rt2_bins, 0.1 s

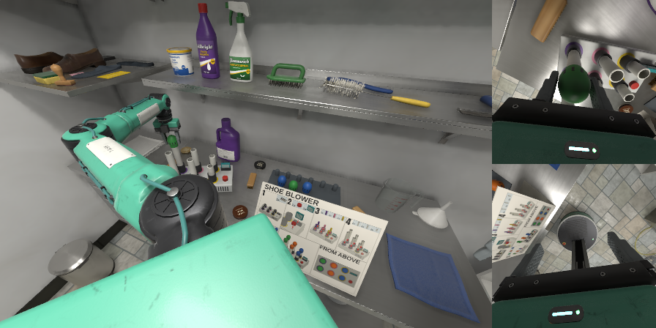R 500 -39 457, 0 0 -100, 0 -100 0, 110. L 67 926 263, 1 1 -100, 92 -39 0, 52. Base. Head 65 40. Camera 89 78 755, 32 69 -65, 91 -42 0

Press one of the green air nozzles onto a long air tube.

0 128 128 128 128 128 128 0 128 128 128 128 128 128 111 128 128 128 128 128
